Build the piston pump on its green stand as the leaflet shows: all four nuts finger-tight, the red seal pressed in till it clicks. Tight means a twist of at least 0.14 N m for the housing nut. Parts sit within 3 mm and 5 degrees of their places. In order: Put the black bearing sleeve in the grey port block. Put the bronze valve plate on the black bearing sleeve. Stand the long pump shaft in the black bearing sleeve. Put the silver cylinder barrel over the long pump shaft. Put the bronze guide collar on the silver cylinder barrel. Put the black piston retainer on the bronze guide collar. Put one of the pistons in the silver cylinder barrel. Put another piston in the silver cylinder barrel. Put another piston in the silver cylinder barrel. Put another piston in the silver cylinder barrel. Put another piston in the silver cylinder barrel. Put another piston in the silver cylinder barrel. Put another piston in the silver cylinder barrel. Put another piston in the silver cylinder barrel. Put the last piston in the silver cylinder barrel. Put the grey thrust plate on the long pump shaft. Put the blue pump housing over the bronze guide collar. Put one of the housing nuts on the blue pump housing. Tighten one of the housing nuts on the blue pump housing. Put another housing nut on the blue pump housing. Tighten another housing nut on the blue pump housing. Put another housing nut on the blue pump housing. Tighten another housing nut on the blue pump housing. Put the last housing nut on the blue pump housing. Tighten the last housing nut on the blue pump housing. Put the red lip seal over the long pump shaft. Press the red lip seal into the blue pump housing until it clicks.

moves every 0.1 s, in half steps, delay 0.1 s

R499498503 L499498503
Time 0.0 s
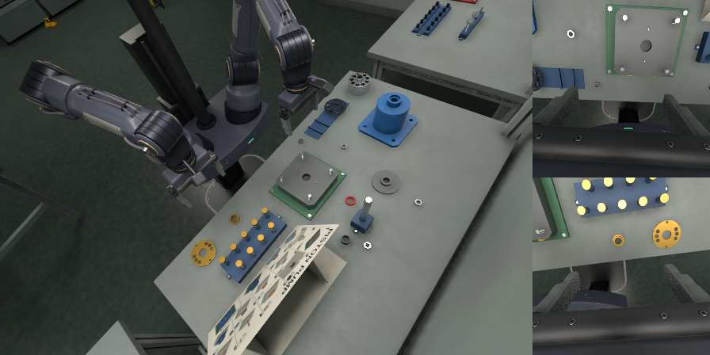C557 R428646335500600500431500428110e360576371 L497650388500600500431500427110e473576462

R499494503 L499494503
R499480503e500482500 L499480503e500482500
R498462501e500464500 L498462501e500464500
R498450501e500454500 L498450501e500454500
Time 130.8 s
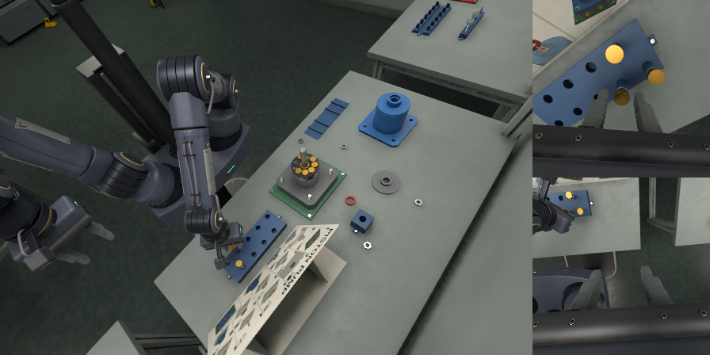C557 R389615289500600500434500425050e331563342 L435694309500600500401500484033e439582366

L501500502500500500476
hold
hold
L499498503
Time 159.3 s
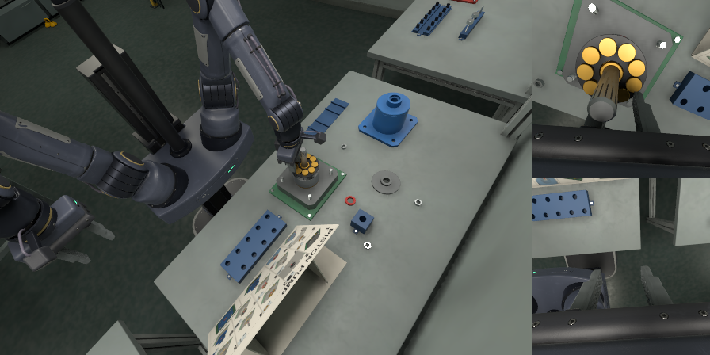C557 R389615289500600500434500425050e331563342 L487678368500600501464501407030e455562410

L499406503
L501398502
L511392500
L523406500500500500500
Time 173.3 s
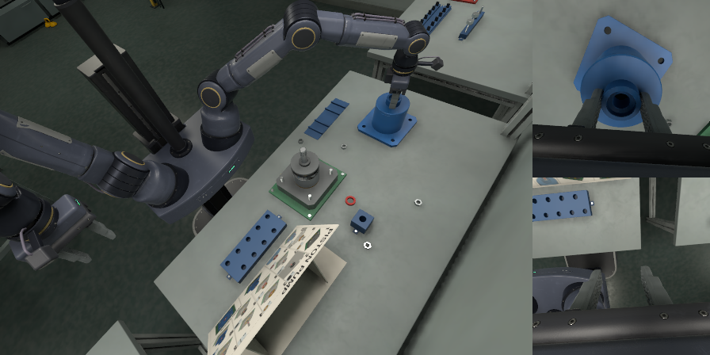C557 R390615289500600500434500425050e331563342 L576680425499600500464500407048e502598422

L444384463
L432392452497498499500
L427404450
L427418450
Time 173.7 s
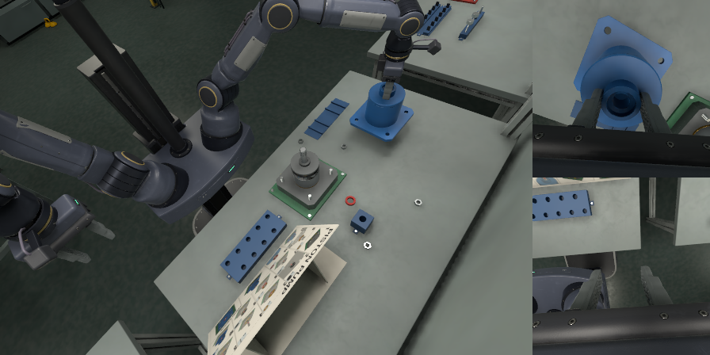C557 R389615289500600500434500425050e331563342 L564660417500600500465500406048e490582421

L424420449
L421422446500498500500
L416422445
L419426446
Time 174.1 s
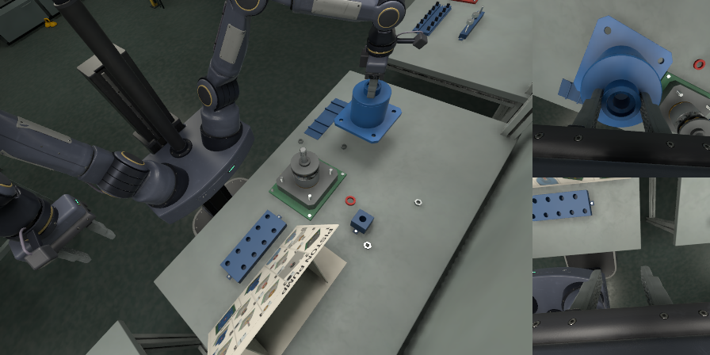C557 R389615289500600500434500425050e331563342 L548646405500600501466501406048e475570422

L421428446497500499500
L418430443
L415430441498498501500
L413432442
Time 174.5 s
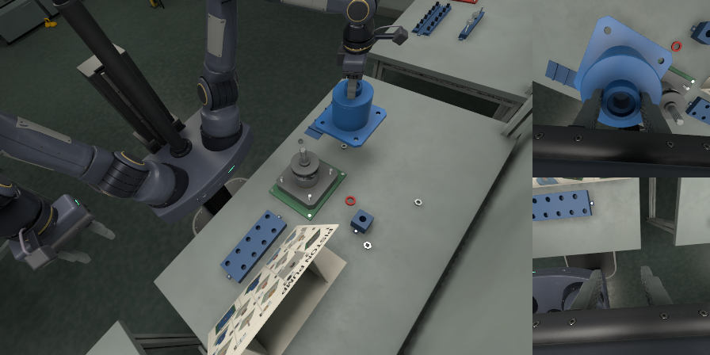C557 R389615289500600500434500425050e331563342 L531633394500600501467501406048e463563427

L416438443
L412442440497500499500
L412446440
L411460441498500501500
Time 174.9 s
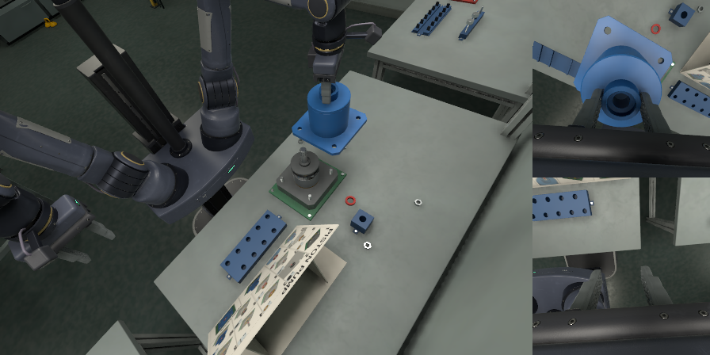C557 R389615289500600500434500425050e331563342 L513622381501600500468500405047e455560433

L414474444
L430500453500498500500
L452522468
L476528485
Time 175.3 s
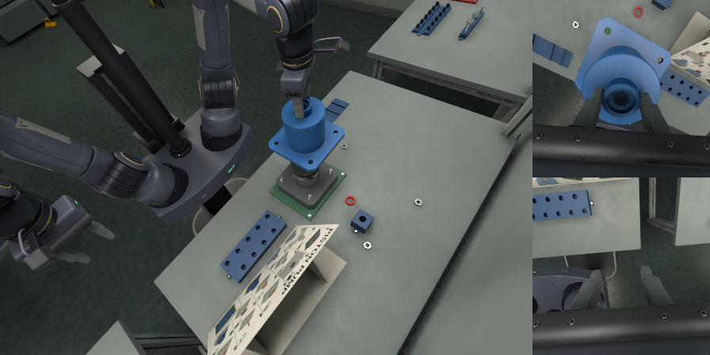C557 R389615289500600500434500425050e331563342 L497621370501600500469500405047e452559434

L488520496
L496504501
L499494503
hold
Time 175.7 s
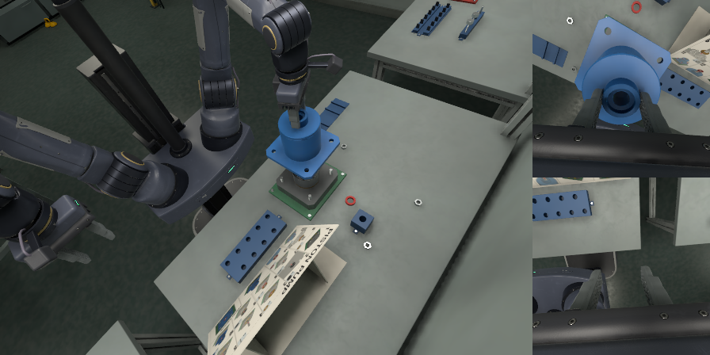C557 R389615289500600500434500425050e331563342 L495626369500600500469500405048e452559434

hold
L498520501
L498548501500502500500
L496562501
L498556501
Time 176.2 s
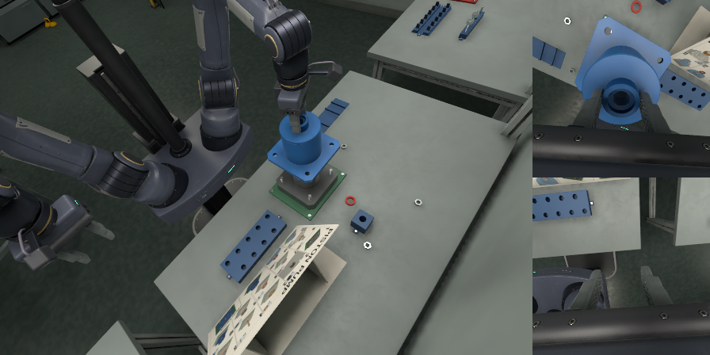C557 R389615289500600500434500425050e331563342 L495632368501600500469500405048e452559433

L496546501e503498478
L497538503
L496540501
L499548503
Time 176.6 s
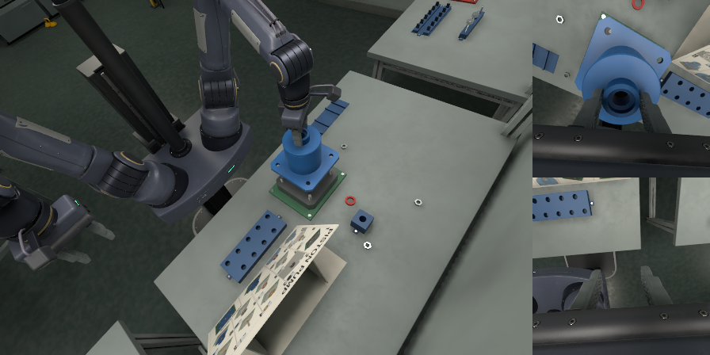C557 R389615289500600500434500425050e331562342 L495645368501600500468500405048e453559429

L499548503
L499544503
L496528501
L496516501
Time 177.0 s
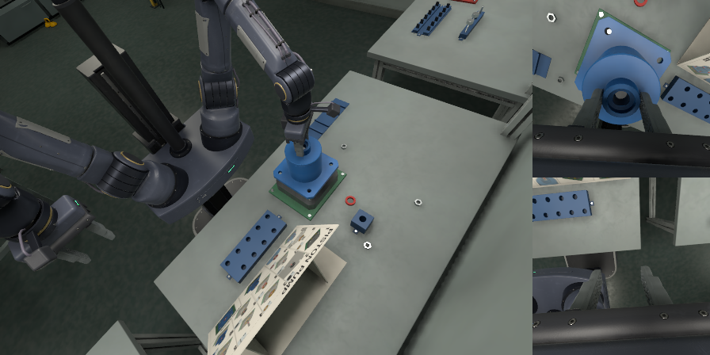C557 R389615289500600500434500425050e331562342 L495659368501600500468500405048e456560423

hold
L499492503
hold
hold
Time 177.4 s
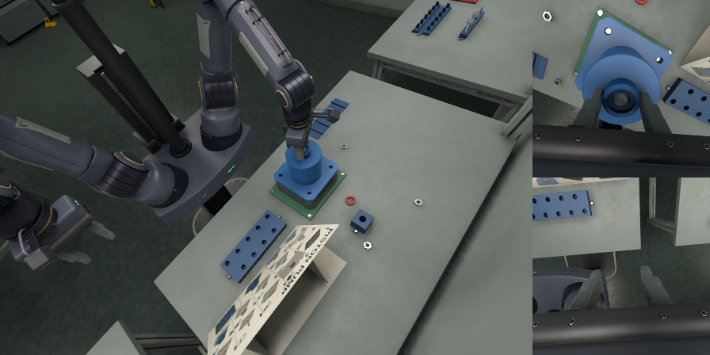C557 R389615289500600500434500425050e331562342 L495661368500600500468500405048e456560422

L498500501
L499510503
L499516503
L499512503
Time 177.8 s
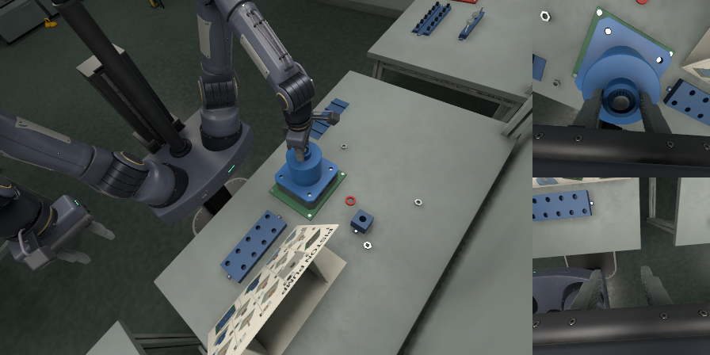C557 R389615289500600500434500425050e331562342 L495664369500600500468500405048e457561421

L498510501
L498508501
hold
hold
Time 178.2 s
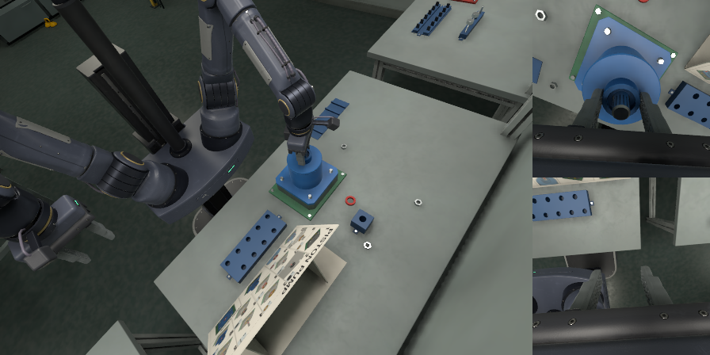C557 R389615289500600500434500425050e331562342 L495668368500600500468500405048e458561418

hold
L497500503500500500515
L497500503500500500512
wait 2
L499500503
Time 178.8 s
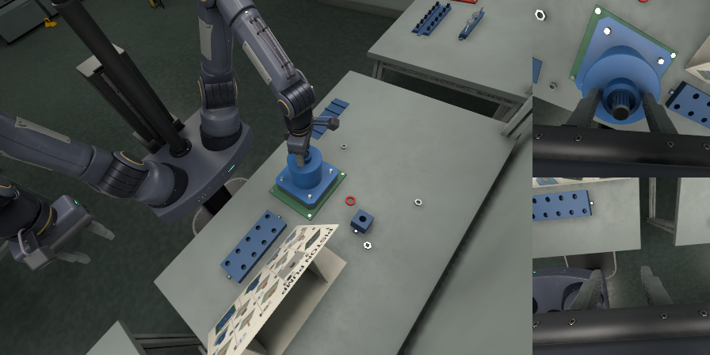C557 R389615289500600500434500425050e331562342 L495668368500600500468500405063e458561418

hold
hold
hold
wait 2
L499464503
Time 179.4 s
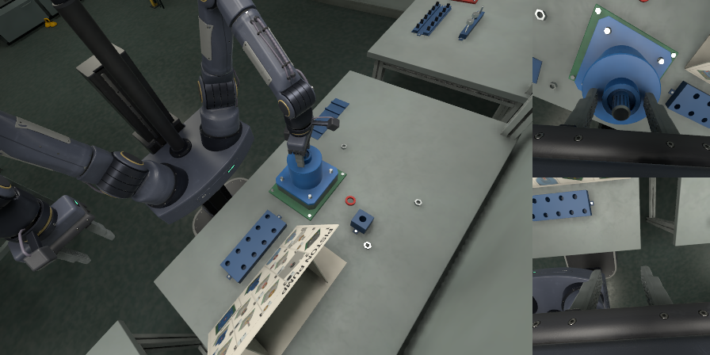C557 R389615289500600500434500425050e331562342 L495668368500600500468500405060e459561418

L499426509501500502478
L498404524501496504500
L497414544503492508500
L495462568503488514500
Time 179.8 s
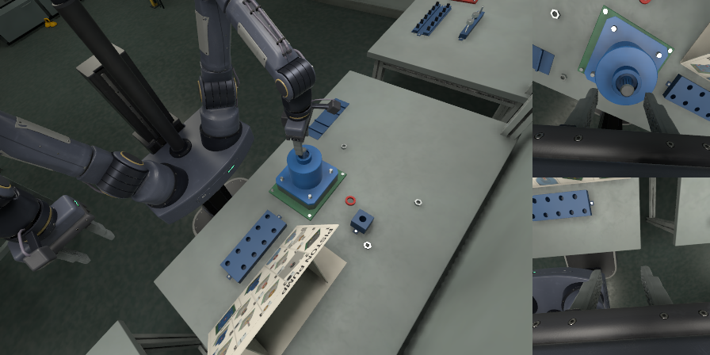C557 R389615289500600500434500425050e331562342 L495653372499600501470500405060e455560426

L494516589504484518500
L493558592506484517500
L493576581505486515500
L495586574504488516500
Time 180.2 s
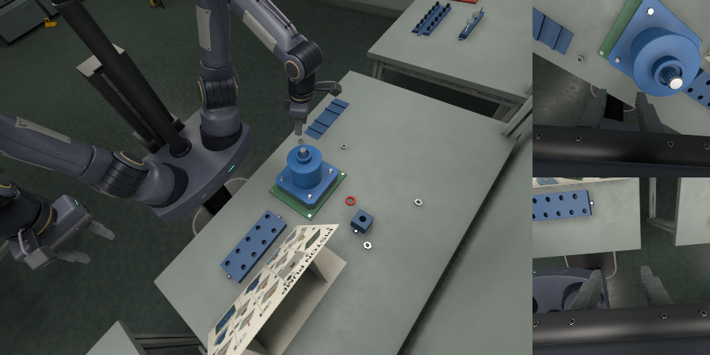C557 R389615289500600500434500425050e331562342 L494658389487599503480500402038e454560435

L494588570503488514500
L495588568503488514500
L495590568501488515500
L496588565500488513500
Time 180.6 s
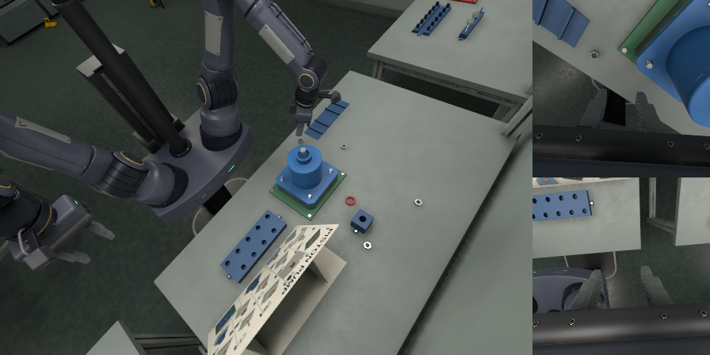C557 R389615289500600500434500425050e331562342 L493680406473596502490500400038e464563427

L497584561502488510500
L495574551501490508500
L495562538500494506500
L498542524
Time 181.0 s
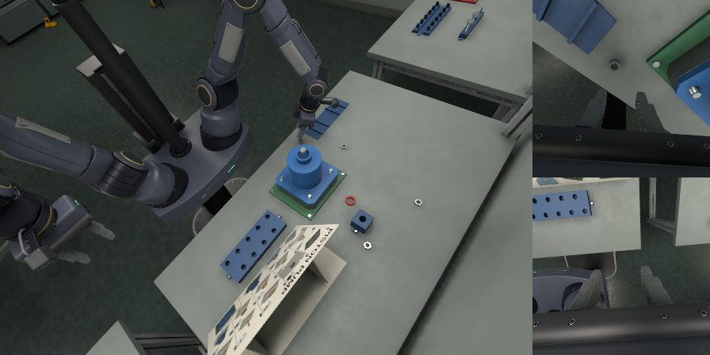C557 R389615289500600500434500425050e331562342 L492697416467594501498500400038e477571422

L498528513501498502500
L498512505
hold
hold
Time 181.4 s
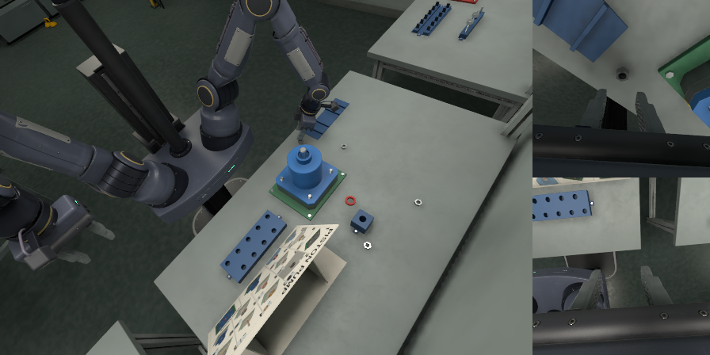C557 R389615289500600500434500425050e331562342 L492700418466594501498500400038e481574422

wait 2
L501518502
L501538502
L501544502
L500540500
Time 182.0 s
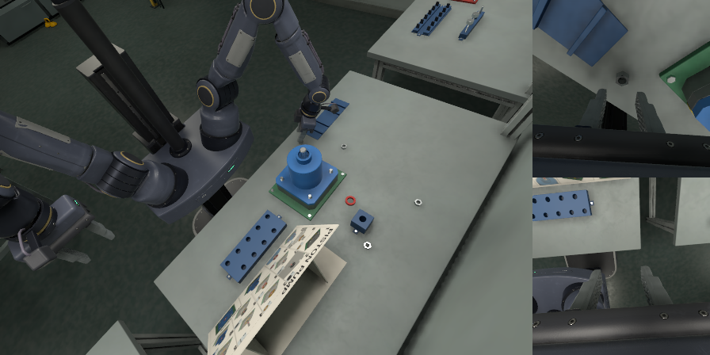C557 R389615289500600500434500425050e331562342 L492706418465594501499500400038e486578420

L500530500
L499520503
hold
L498502501
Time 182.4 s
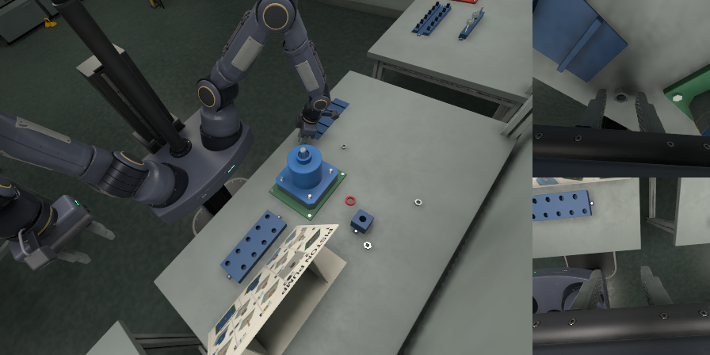C557 R389615289500600500434500425050e331562342 L492711418466594501498500400038e489581419

hold
L498498501500500500471
hold
hold
hold
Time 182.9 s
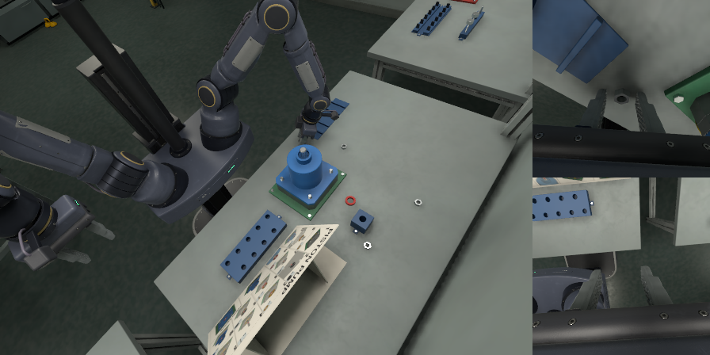C557 R389615289500600500434500425050e331562342 L492712418466594501498500400038e490582418

hold
hold
hold
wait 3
L500476487499484498500
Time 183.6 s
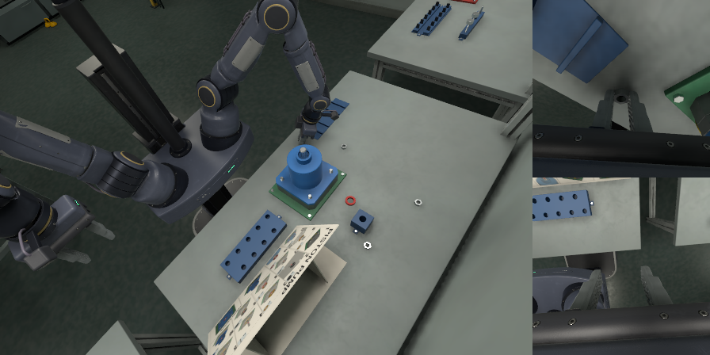C557 R389615289500600500434500425050e331562342 L492712418466594501498500400018e490582419

L499450473499466498500e461462504
L497430452500442500500e444450505
L500426434500422500500
L501426425500412500500
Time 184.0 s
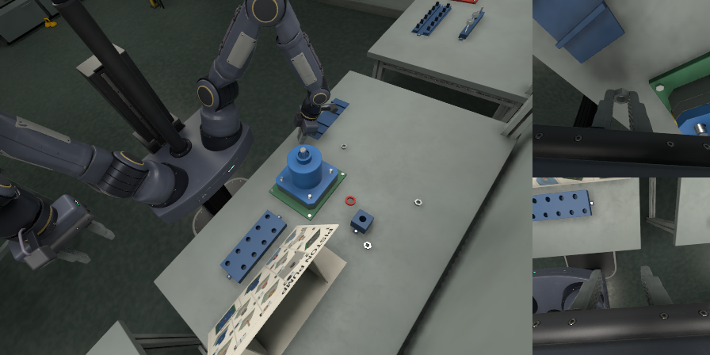C557 R389615289500600500434500425050e331562342 L492703412467594493523500403018e482575419

L500434430498414501500
L502450435498420501500
L503466444498430501500
L501490457498444501500
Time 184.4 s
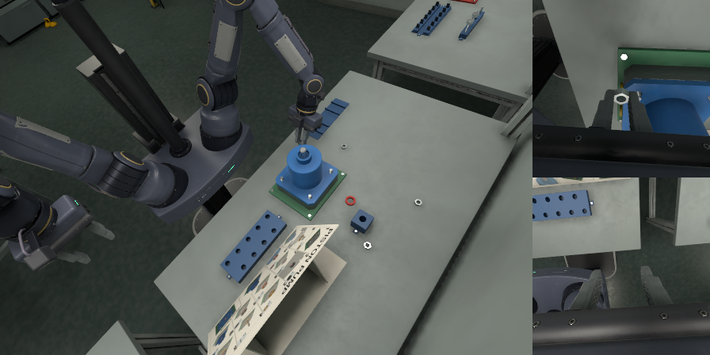C557 R389615289500600500434500425050e331562342 L493689397478594474576500435018e469566423

L503510467500456500500
L502522482500476500500
L500522494500490500500
L498514501
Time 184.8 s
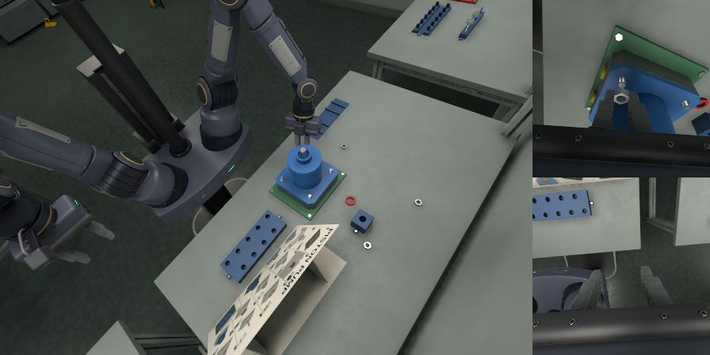C557 R389615289500600500434500425050e331562342 L494690389487594469593500463018e468565421

hold
L498500501
hold
hold
L499510503
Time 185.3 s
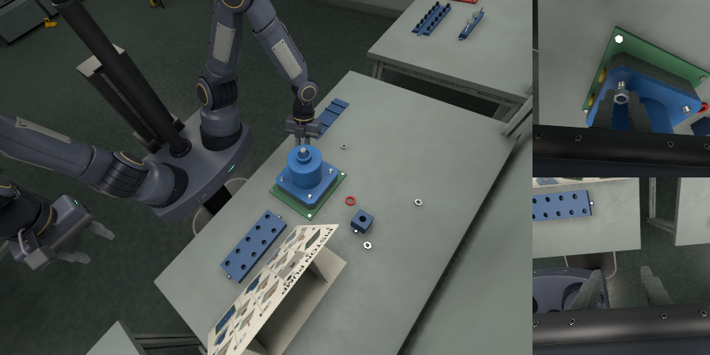C557 R389615289500600500434500425050e331562342 L494692389487594469593500464018e469566420

L497520503500504500500
L499514503500522500500
L498504501499540498500
L498502501500548500500
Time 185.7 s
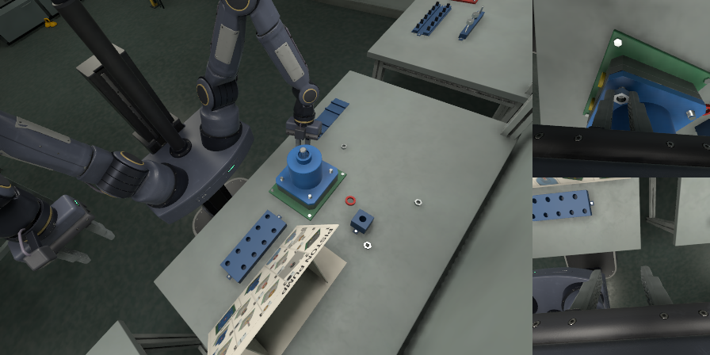C557 R389615289500600500434500425050e331562342 L494694389485594469591500458018e472568419

L498502501500548500500
L498502501500536500500
L498502501500524500500
hold
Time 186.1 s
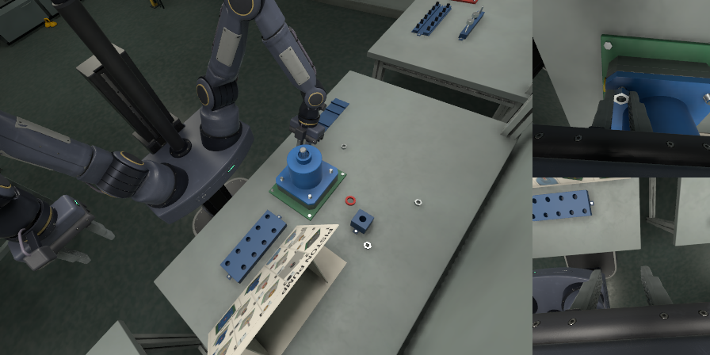C557 R389615289500600500434500425050e331562342 L493694389476594476573501432018e474569416

hold
L498502501500500500515
L498502501500500500506
hold
hold
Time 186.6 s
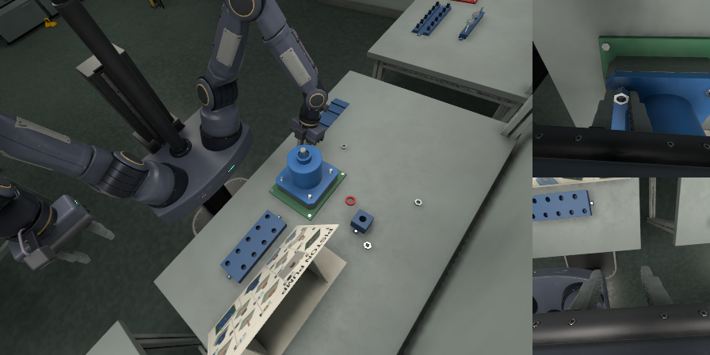C557 R389615289500600500434500425050e331562342 L493694389475594477570500428018e474570416

hold
hold
L498498501500496500500
L493504492499476498500
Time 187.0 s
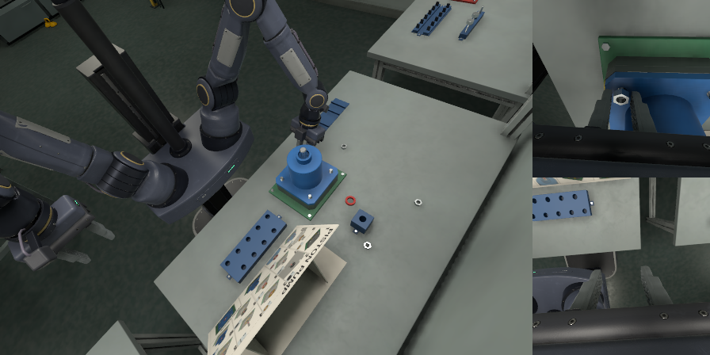C557 R389615289500600500434500425050e331562342 L493695389475594477570501429024e475570416

L490508484499458498500
L498506488500468500500
L510502498
L521500518
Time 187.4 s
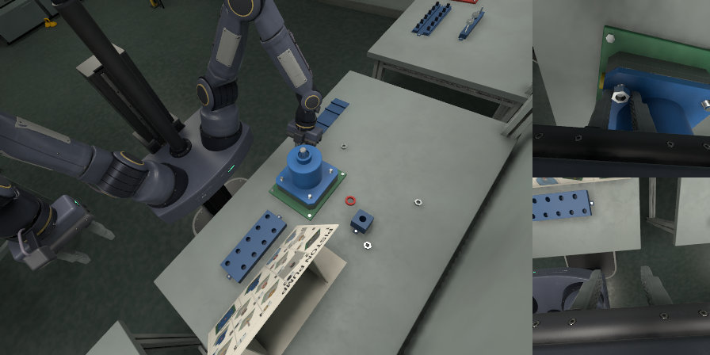C557 R389615289500600500434500425050e331562342 L492696387481594472583501445024e474570416

L529498532
L519498534
L494498519
L473498491
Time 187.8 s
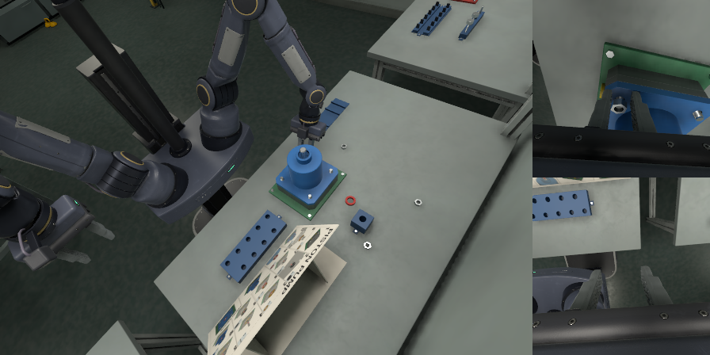C557 R389615289500600500434500425050e331562342 L495696392481594472584501445024e475570418

L468500465
L483500470
L507498489
L524498515498500501500
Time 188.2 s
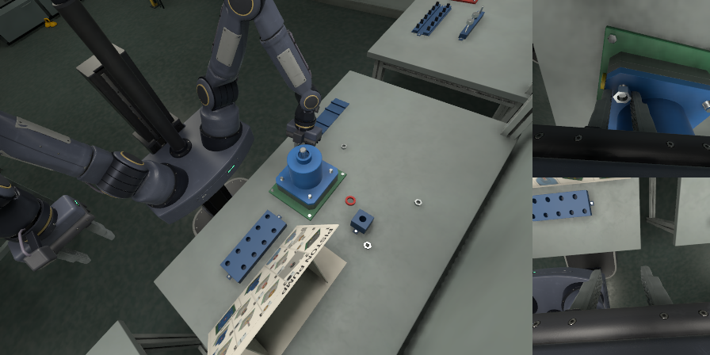C557 R389615289500600500434500425050e331562342 L492696387481594472583500445024e474569416

L529498532
L513498531
L496498518
L475500490
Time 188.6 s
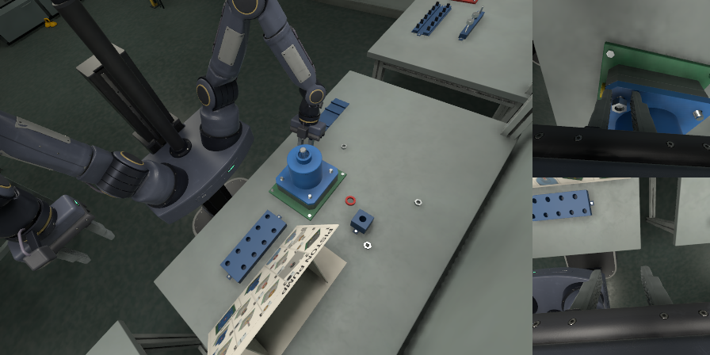C557 R389615289500600500434500425050e331562342 L495696392481594471584500445024e475570418

L470500464
L482500468
L509498490
L526498514
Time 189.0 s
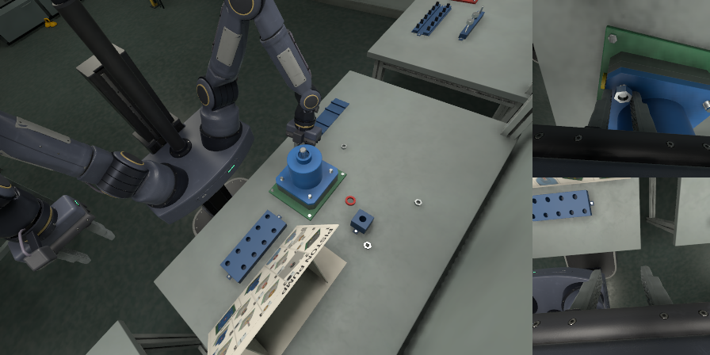C557 R389615289500600500434500425050e331562342 L492696387481594472584500445024e474569417

L529500532
L516498532
L493498517
L473500489
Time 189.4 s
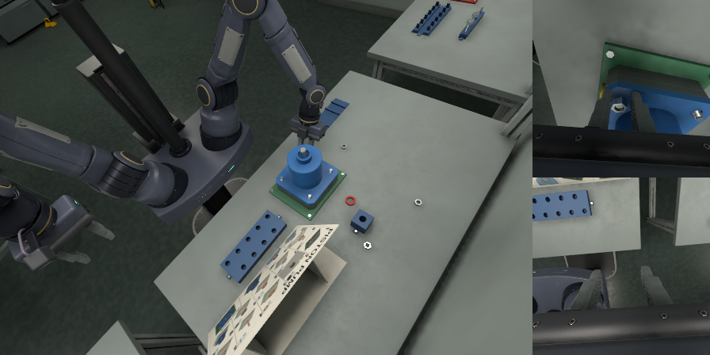C557 R389615289500600500434500425050e331562342 L495696392481594472583500445024e476570418

L468500465
L483500470
L507498489
L524498515
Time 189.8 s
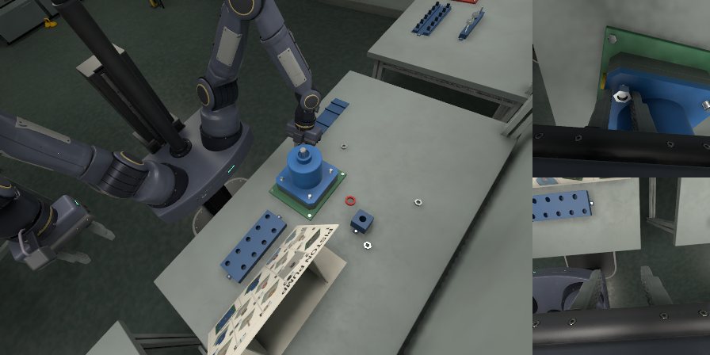C557 R389615289500600500434500425050e331562342 L492696387481594472583500445025e475570417

L529500532
L513498531
L496498518
L473500489
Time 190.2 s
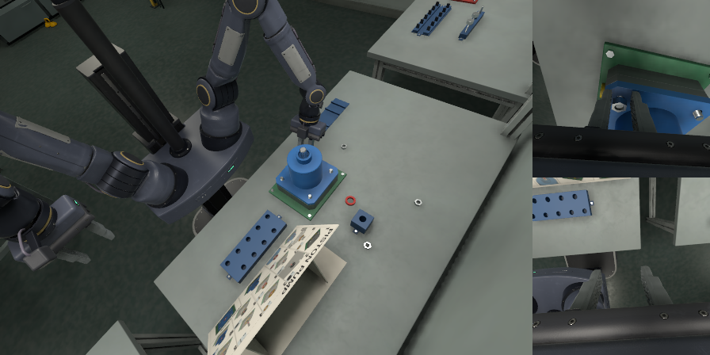C557 R389615289500600500434500425050e331562342 L495696392481594471584500445024e476570419

L468500465
L483500470
L509498488
L526498514
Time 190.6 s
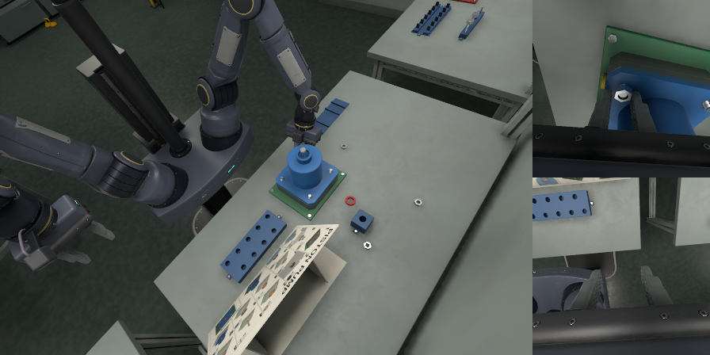C557 R389615289500600500434500425050e331562342 L493696387481594472583500445024e475570417

L527500533
L516498532
L493498517
L473498489
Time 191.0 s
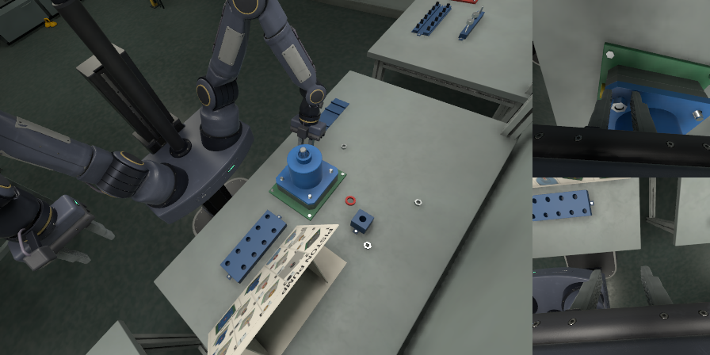C557 R389615289500600500434500425050e331562342 L495696392481594471583500445024e476570419

L468500465
L482500468
L509498488
L524498515
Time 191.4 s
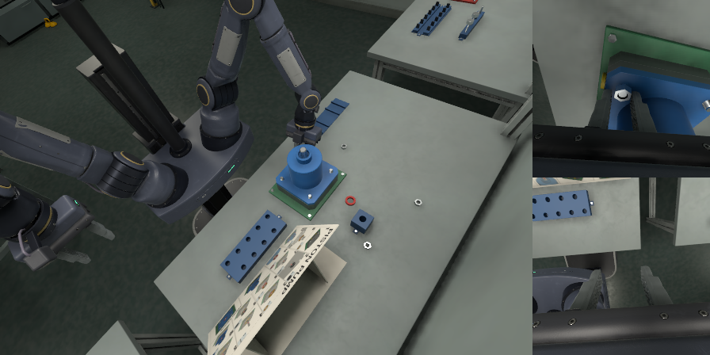C557 R389615289500600500434500425050e331562342 L493696387481594472583500445024e475570417

L527500533
L516498532
L493498517
L473500489
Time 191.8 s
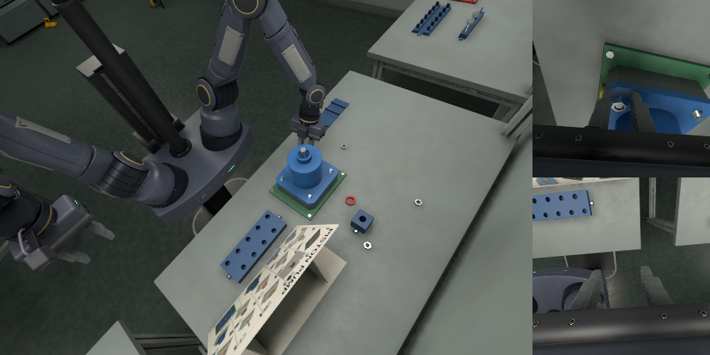C557 R389615289500600500434500425050e331562342 L495696392481594471584500445024e476570419

L466500465
L468500471
hold
hold
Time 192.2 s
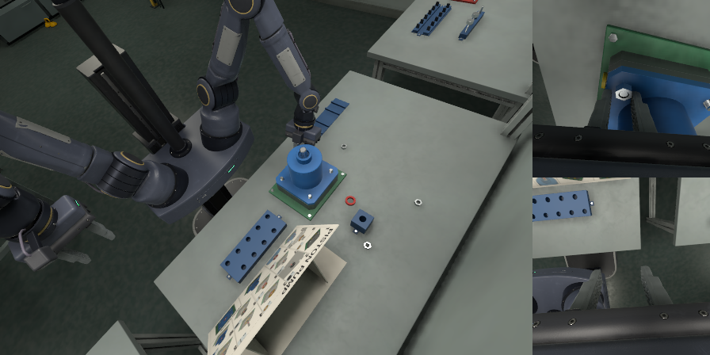C557 R389615289500600500434500425050e331562342 L491696387482594471584499445025e474569418

hold
L504498501
L517498500e505506485
L527498516
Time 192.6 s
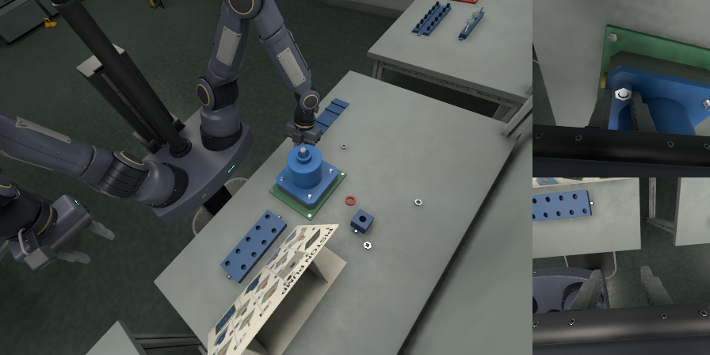C557 R389615289500600500434500425050e331562342 L492696387481594471584500445024e474569417

L526500531
L516500532
L493498517
L473498489
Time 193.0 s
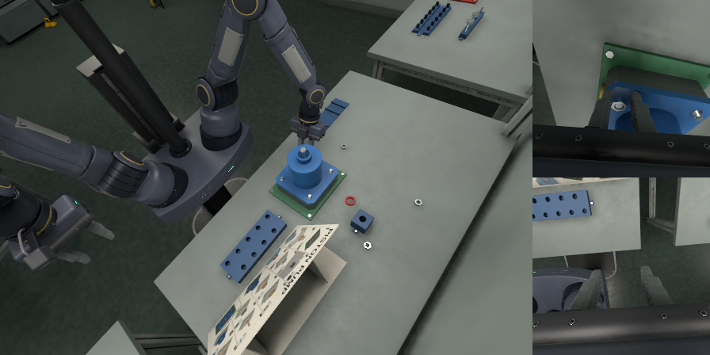C557 R389615289500600500434500425050e331562342 L495696392481594471583500445024e475570418

L468500465
L483500470
L507498489
L524498515
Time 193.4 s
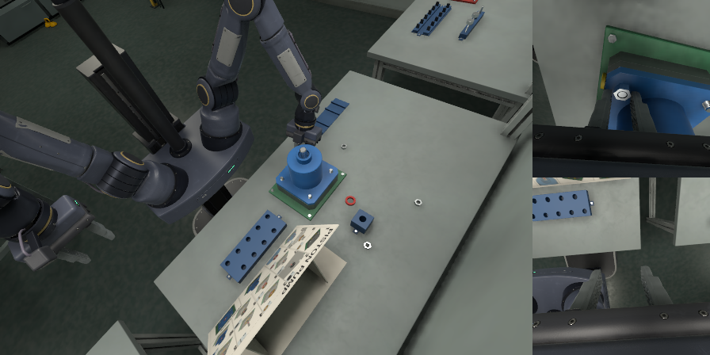C557 R389615289500600500434500425050e331563342 L492696387481594472583500445024e474569416

L529498532
L516498532
L496498518
L473500489
